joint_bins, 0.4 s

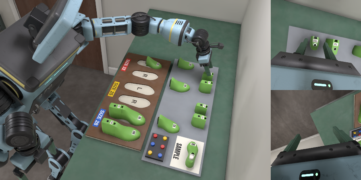R joints 158 70 -97 112 -66 111 -134, 401 -372 298, 0 0 -100, 0 100 0, 110. L joints 118 46 -90 43 -93 64 7, 710 533 89, 40 7 -91, 16 -99 -1, 53. Torso joints 370. Base. Camera 851 -580 1099, -31 59 -74, 88 47 0

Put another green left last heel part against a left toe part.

128 128 128 128 128 128 128 255 120 127 128 126 128 120 130 123 128 128 128 128
